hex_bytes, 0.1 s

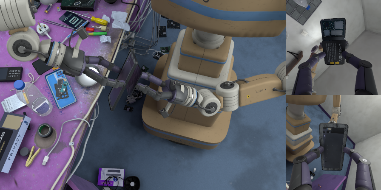R -91 653 331, 85 51 -10, 22 -53 -82, 53, tips 0 -34 145, 0 35 147. L -39 685 331, -86 -51 8, 24 -54 -81, 44, tips 0 31 146, 0 -30 147. Camera 1744, -4 92 39, 100 4 0

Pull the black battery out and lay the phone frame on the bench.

78F7097F5845781852B2A8008008008008008008037FF78D800800800C4A800800800800800800
